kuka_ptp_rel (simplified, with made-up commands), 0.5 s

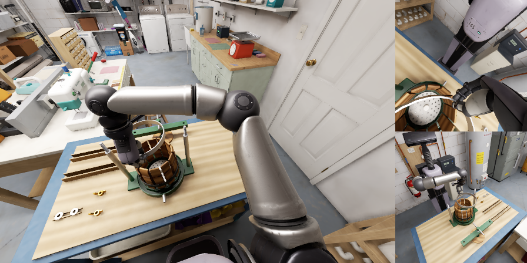R joints 114 8 84 85 -53 -96 -94, 403 82 1128, 38 -13 -92, -91 11 -40, 0, tips 12 35 104, 19 42 102, 6 47 105, -8 34 55. Torso joints 828. Base. Head -16 47. Camera 128 -22 1500, 65 -19 -73, -27 -96 0

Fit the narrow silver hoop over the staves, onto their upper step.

PTP_REL {A1 -1.02, A2 0.44, A3 -1.84, A4 5.50, A5 -0.93, A6 4.71, A7 2.91}
GRIP(0.1)
SET_thumb({thumb_x 2.7, thumb_y -0.2, thumb_z 0.0})
SET_middle({middle_x -0.2, middle_y -6.8, middle_z -4.1})
